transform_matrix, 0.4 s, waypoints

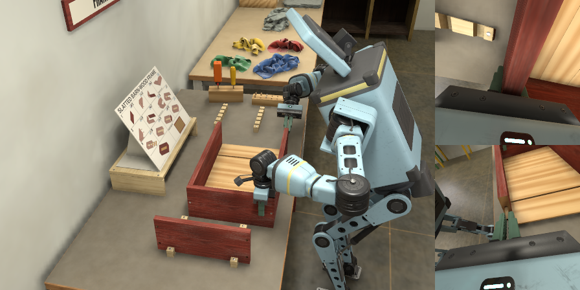R 332 -12 111, -14 85 -50, 99 16 1, 6. L 284 492 72, 0 0 -100, 17 -99 0, 19. Base. Camera -59 1610 1117, 35 -76 -55, -92 -39 -3
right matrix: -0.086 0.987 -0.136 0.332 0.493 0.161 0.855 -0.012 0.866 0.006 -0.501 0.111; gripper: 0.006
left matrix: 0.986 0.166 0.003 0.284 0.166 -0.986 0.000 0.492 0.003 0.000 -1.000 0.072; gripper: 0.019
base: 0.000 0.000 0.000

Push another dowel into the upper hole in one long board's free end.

right matrix: -0.077 0.987 -0.139 0.331 0.496 0.159 0.853 -0.004 0.865 -0.003 -0.502 0.111; gripper: 0.000
left matrix: 0.984 0.178 0.009 0.284 0.178 -0.984 0.002 0.492 0.009 -0.001 -1.000 0.072; gripper: 0.000
